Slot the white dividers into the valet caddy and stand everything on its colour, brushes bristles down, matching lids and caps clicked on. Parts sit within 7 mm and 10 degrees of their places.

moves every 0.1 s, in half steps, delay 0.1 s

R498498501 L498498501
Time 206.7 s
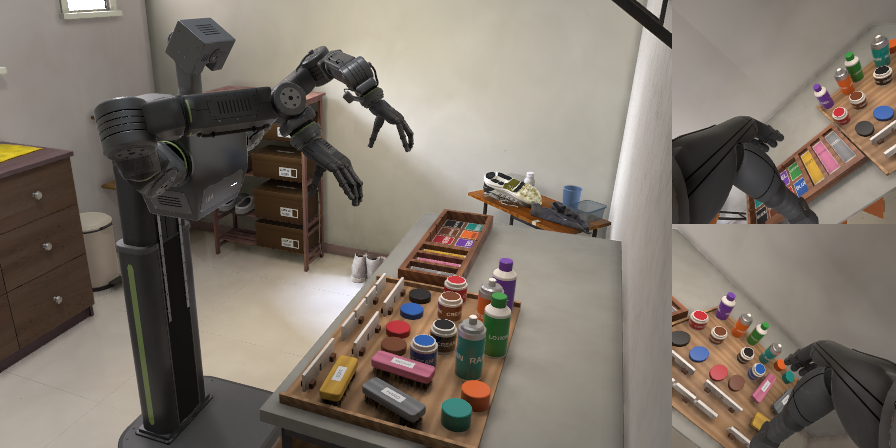C522 R501597533500600500593500464080t513490603i518589604m503590605r489590602l476588586e409559511 L535597630500600500407500536081t513510603i518411604m503410605r489410602l476412586e488557711

hold
Ri501500500r500491501l500498501
Rm501500500r500464495l502480506
Ri502500500m502500500r502447473l505455497
Rr502457456l506449473
Rl503469461
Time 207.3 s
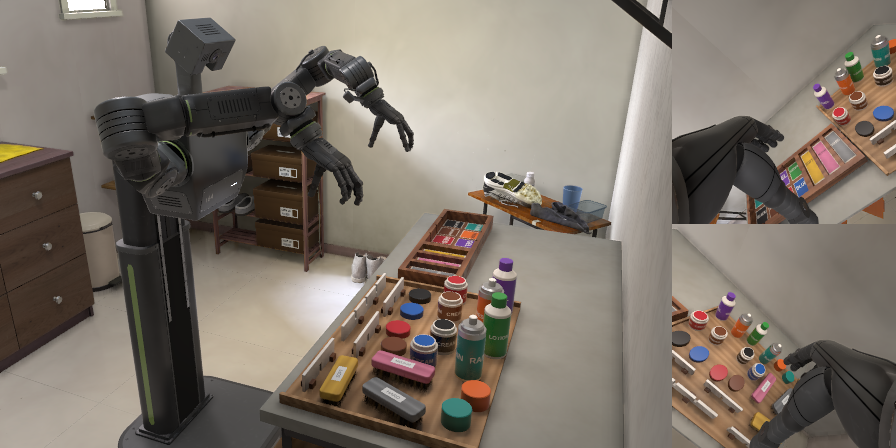C522 R501597533500600500593500464080t513490603i519589604m504590605r489552596l478565591e409559511 L535597630500600500407500536081t513510603i518411604m503410605r489410602l476412586e488557711

Rl502490471
Rl500500486
Rr500501496
Rl500501498 B501503500
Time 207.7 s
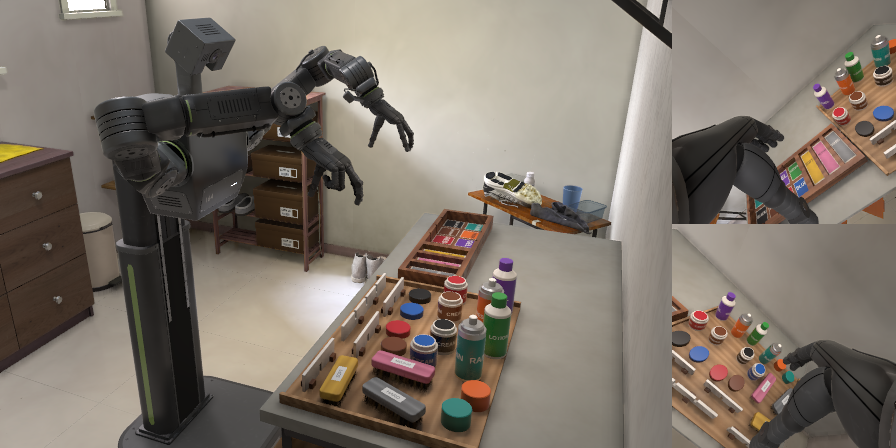C522 R501597533500600500593500464080t513489603i520589604m505590605r491533559l482532553e409559511 L535597630500600500407500536081t513510603i518411604m503410605r489410602l476412586e488557711

Rl500500499 B504510500
B508519499
Rr500500499 B512529498
B515539498
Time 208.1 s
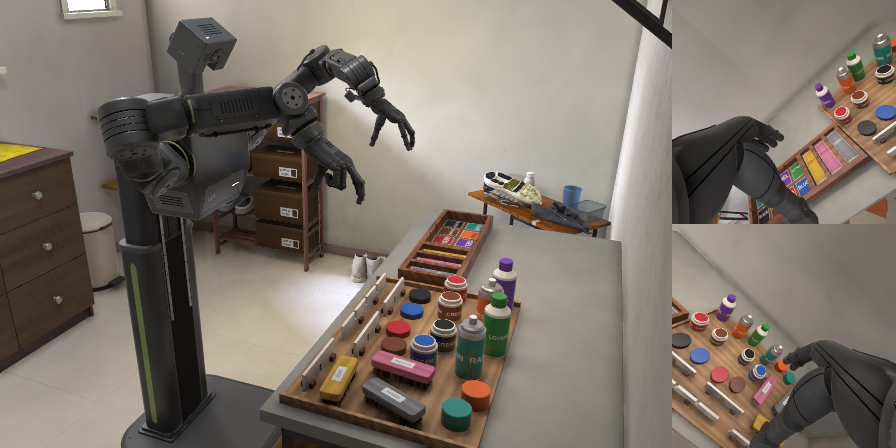C522 R504597536500600500593500463080t513489603i520589604m505590605r491534556l482533550e414559517 L538597633500600500407500537081t513510603i518411604m503410605r489410602l476412586e494558716

B519547498
B522554498
B524559497
R498500501 L498500501 B525563497
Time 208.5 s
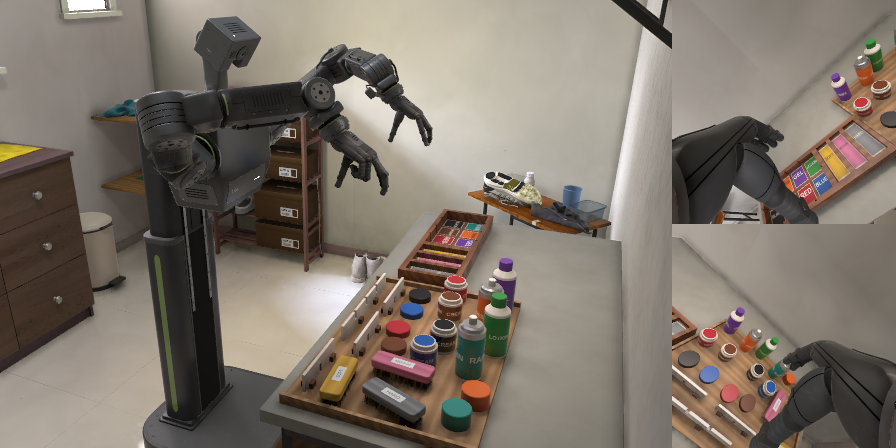C522 R516597549500600500593500463080t513489603i520589604m505590605r491534555l482532550e425559528 L552597647500600500407500537081t513510603i518411604m503410605r489410602l476412586e505558728

B526565497
B527566497
B526566497
B525564497
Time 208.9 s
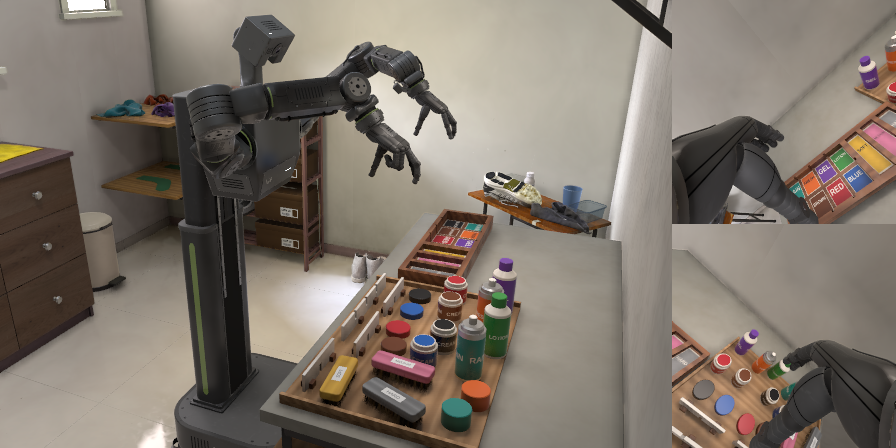C522 R538597572500600500592500462080t513489603i520589604m505590605r491534555l482532550e448559554 L574597669500600500407500538081t513510603i518411604m503410605r489410602l476412586e531557753

B524560497
B522554497
B519547498
B516539498
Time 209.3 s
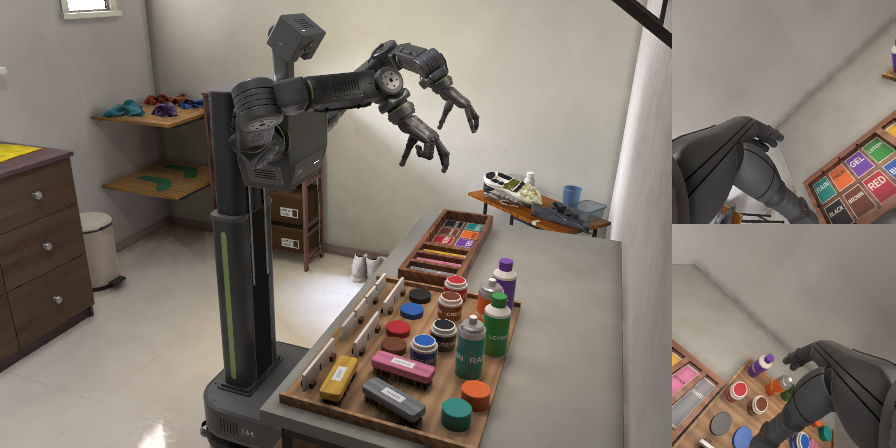C522 R554597588500600500592500461080t513489603i520589604m505590605r491534555l482532550e461559568 L591598685500600500408500539081t513510603i518411604m503410605r489410602l476412586e545557766

B513531499
B509521499
B504511500
hold
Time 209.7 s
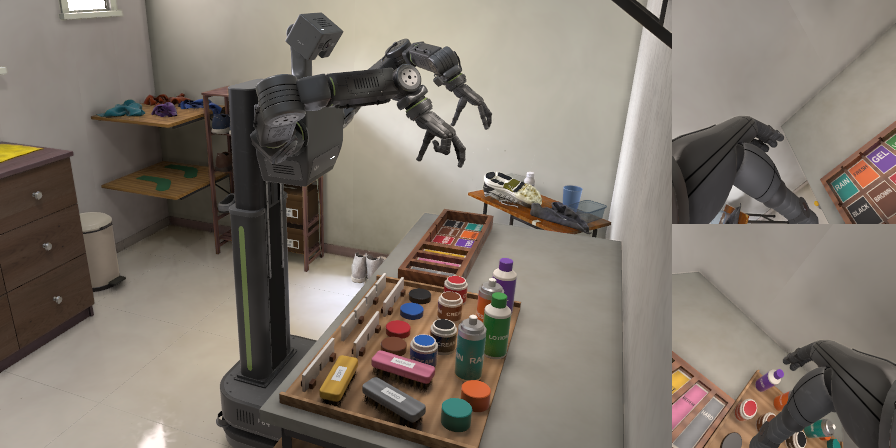C522 R564597598500600500592500461080t513489603i520589604m505590605r491534555l482532550e471559578 L601598695500600500408500539081t513510603i518411604m503410605r489410602l476412586e556557776

hold
hold
hold
hold
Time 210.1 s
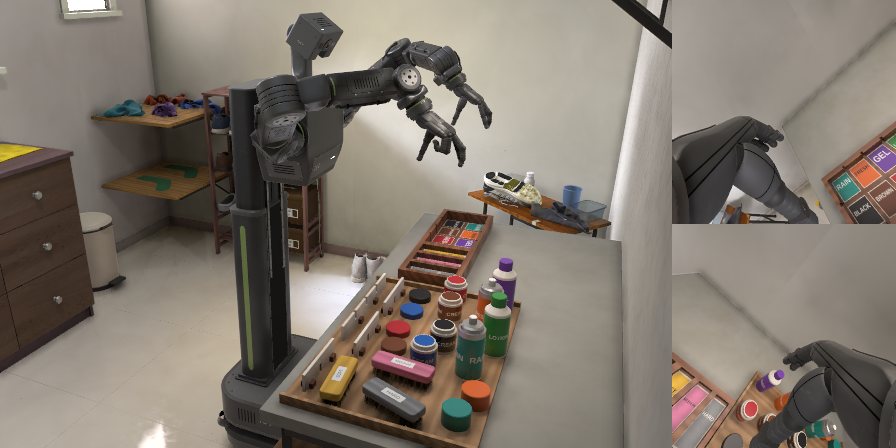C522 R563597598500600500592500461080t513489603i520589604m505590605r491534555l482532550e471559579 L601597694500600500408500539081t513510603i518411604m503410605r489410602l476412586e556557777

hold
hold
hold
R487510491t500503501i500494501m500497500 L495498518
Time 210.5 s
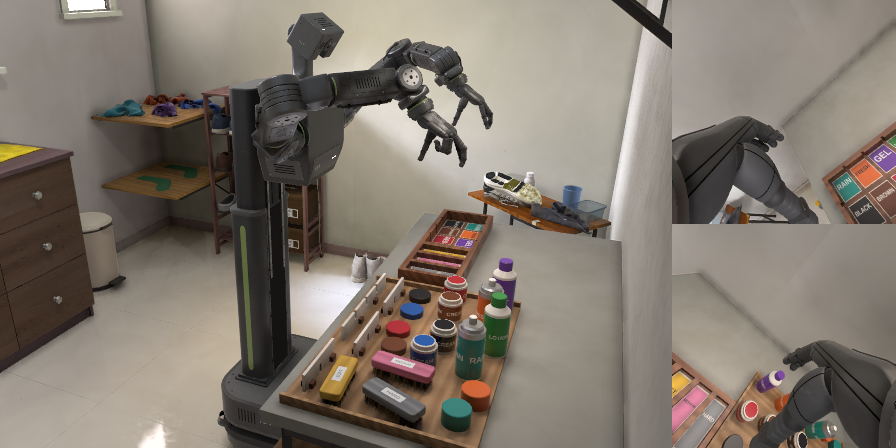C522 R564597598500600500592500461080t513489603i520589604m505590605r491534555l482532550e471559579 L601598695500600500408500539081t513510603i518411604m503410605r489410602l476412586e556557777

R476526482t500509501i500488501m500491500 L492498539
R455550466499500498500t500512501i500486501m500488500 L489498576
R436568453t500511500i500489500m500488500 L483498605
R422582442t500511500i500489500m500488500 L480496627
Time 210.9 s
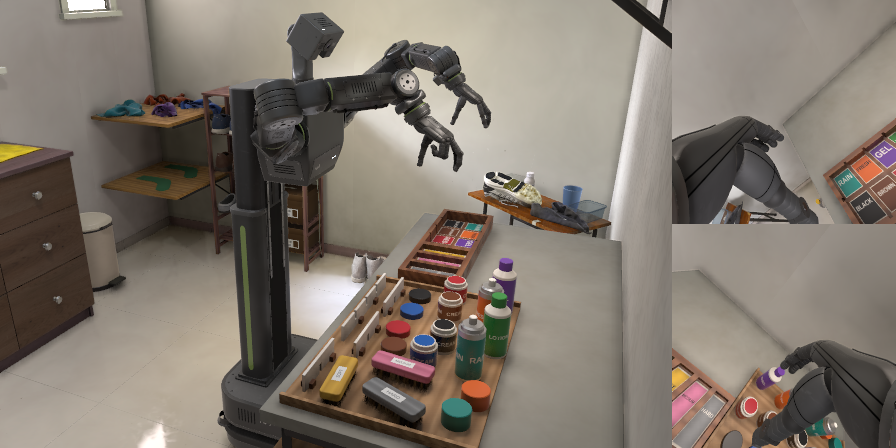C522 R560602595500600500592500461065t513500605i520575606m505579605r491534555l482532550e465565575 L600597702500600500408500539081t513510603i518411604m503410605r489410602l476412586e553562785

R417590437499500498500t500512500i500489500m500488500 L477498635
R416594434499500498500t500514500i500489500m500488500 L479498634e445582590
R416594434499500498500t500512500i500488500m500488500e405618481 L482498626e445578577
R415596432499500498500t500510500i500494500m500488500e402622493 L485498600e453556555
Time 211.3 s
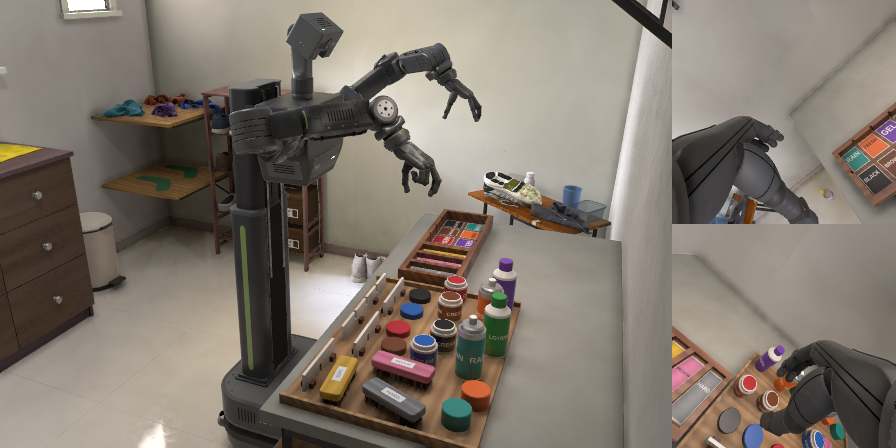C522 R547617584502600500592498461036t513514605i520562606m505564605r491534555l482532550e450581570 L597597723500600499408501539081t513510603i518411604m503410605r489410602l476412586e545575801

R415594432t500508500i500494500m500495500 L489498570e463532535
R414594430496502497500t500504500m500495500 L491498537
R415594432t500500499i500498500m500499500
R416596434t501508498i499495499m500494499r500500499l501500499
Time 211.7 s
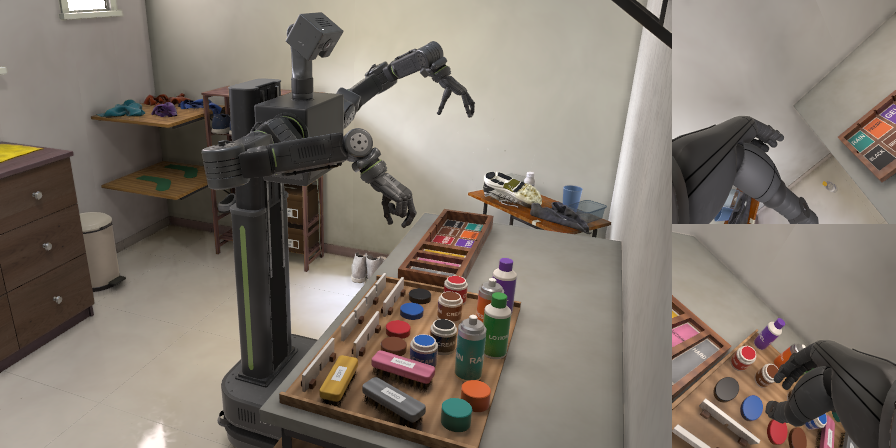C522 R534632573503600499592496461020t513523605i520555606m505556606r491534555l482532550e434599572 L596597734500600499408500539081t513510603i518411604m503410605r489410602l476412586e540580806

R417598437499500498500t500502500i500500499m500499500r501500500l501500500e414560543 L499500503
R424602443499500498500t500505499i500497499m500497499e427536541
R434604449t499498501i501502500m500502500e443514534
R452590463r499500500e466498521
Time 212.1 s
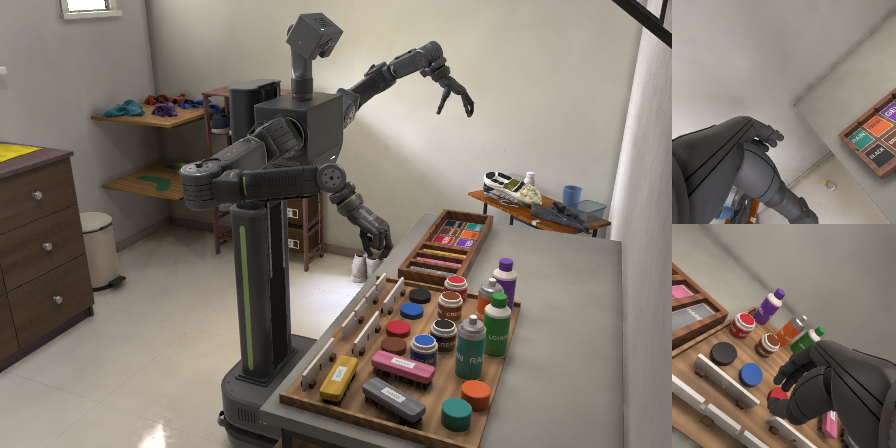C522 R523646564505600499592495461014t513526604i520553605m505553605r492534555l482532550e424607577 L596597734500600500408500539081t513510603i518411604m503410605r489410602l476412586e540580806

R469570477r499500500e482486509
R484542490t500499500
hold
hold
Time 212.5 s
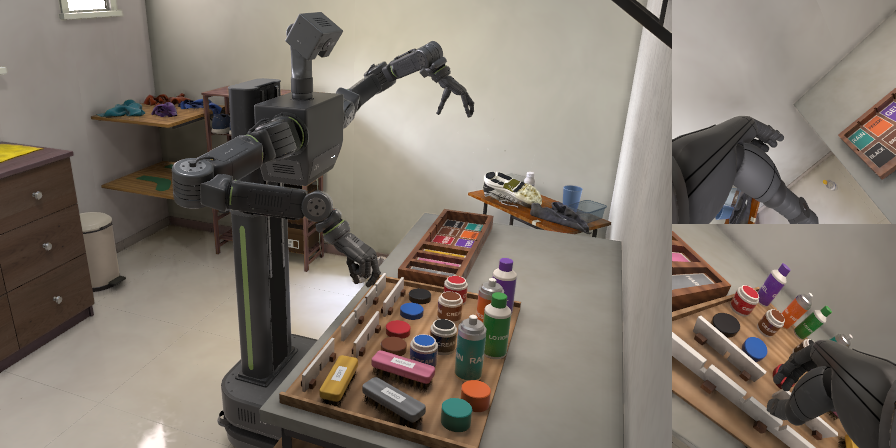C522 R516659559505600498592495461017t512524604i520554605m505554605r491534555l482532550e419606580 L596597734500600500408500539081t513510603i518411604m503410605r489410602l476412586e540580806

hold
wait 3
R499498503 L496498502
hold
hold
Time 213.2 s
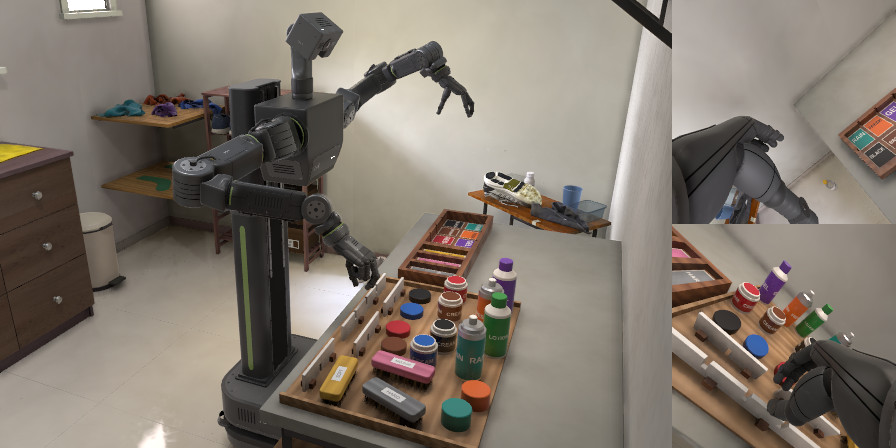C522 R516660559505600498592495461017t512524604i520554605m505555605r491534555l482532550e419605580 L596597734500600500408500539081t513510603i518411604m503410605r489410602l476412586e540580806

R498498501
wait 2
R499514498499500498500
R499532498
R499548498e515488491
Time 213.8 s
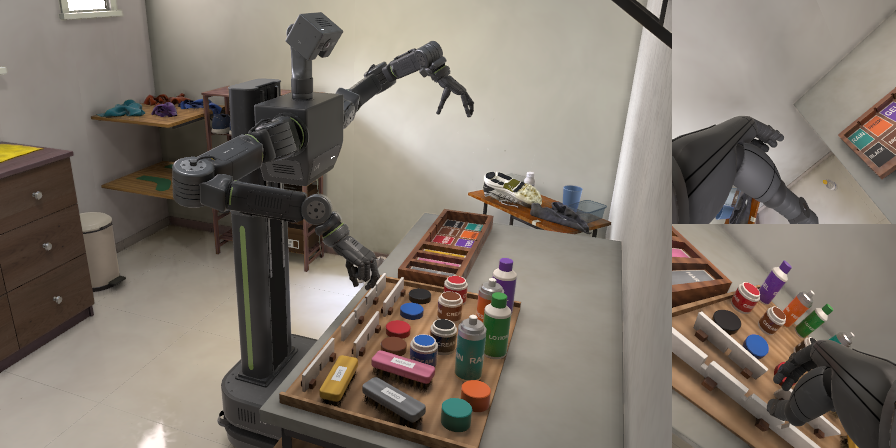C522 R516661559505600498592494461017t512524604i520554605m505555605r491534555l482532550e420605580 L595597734500600500408500539081t513510603i518411604m503410605r489410602l476412586e540580806

R499556498e518482487
R500554500e520482486
R498550501t500502500i500498500m500498500e521490488
R499534503t500505500i500496500m500495500e514494491
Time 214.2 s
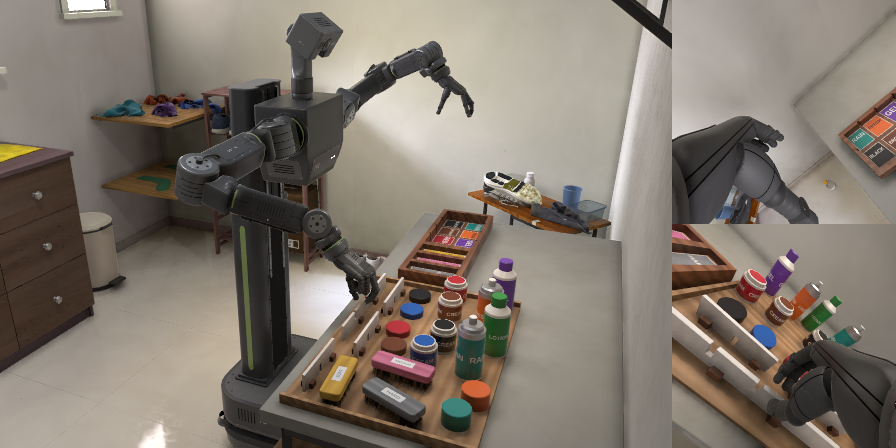C522 R517670559505600498592494461017t512525604i520554605m505554605r491534555l482532550e422603578 L596597734500600500408500539081t513510603i518411604m503410605r489410602l476412586e540580806

R498520501
Rt500504500i500496500m500495500
Rt500504500i500496500m500495500
Rt500504500i500496500m500495500
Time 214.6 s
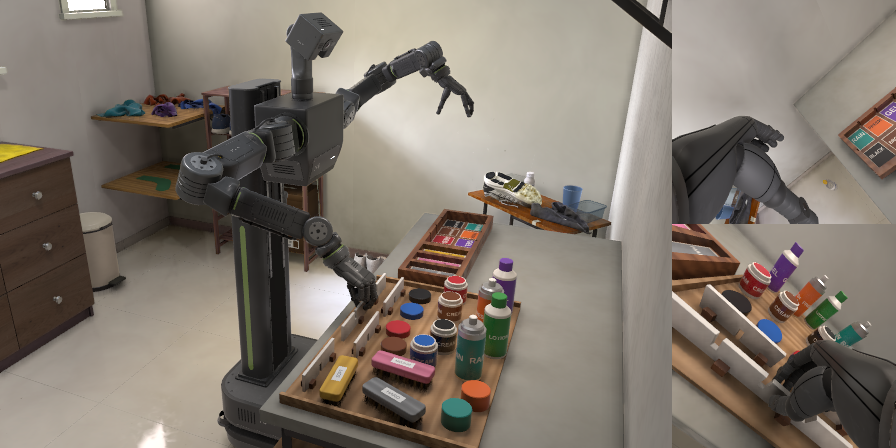C522 R516673559505600498592494461006t513530604i520549605m505548605r491534555l482532550e423603577 L595597734500600500408500539081t513510603i518411604m503410605r489410602l476412586e540580806

Rt500504500i500495500m500495500
Rt500499500i500495500m500500499
Rt500505498i499498499m500497498
Rt501513496i498496498m500494497r500500498l500500498
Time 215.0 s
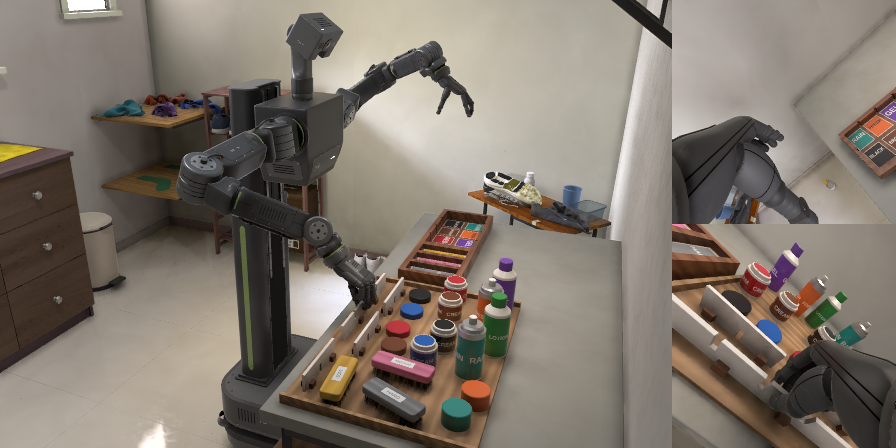C522 R517673559505600498592494461004t513529605i521546606m505547605r491534555l482532550e423603577 L596597734500600500408500539081t513510603i518411604m503410605r489410602l476412586e540580806

Rt502520492i498494496m499492496
Ri498493497m499492496r500500497l501500498
Ri498492497m499491496l501500498
R498490501i498491497r500500498
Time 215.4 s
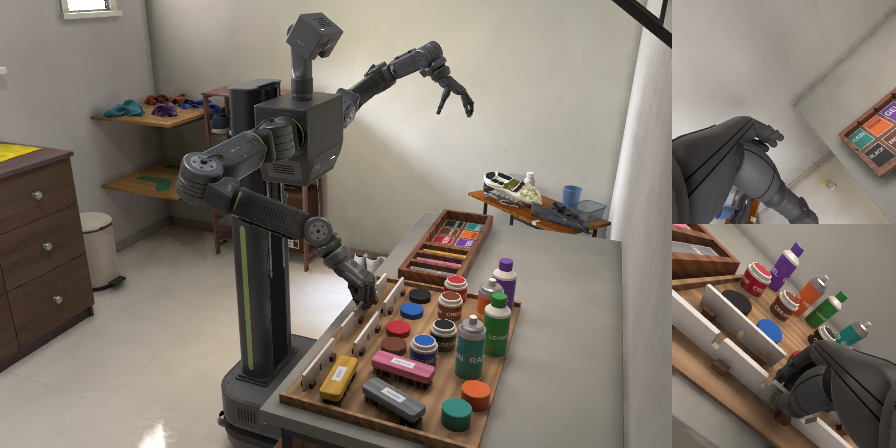C522 R516673559505600498592494461001t513533604i520547605m505546605r492534553l483533548e423603577 L595597734500600500408500539081t513510603i518411604m503410605r489410602l476412586e540580806

R498474501t502517493r500500498l500500498
R501450506m499490495r500500498l500500498
R508424516
R522412536r500500498l500501498
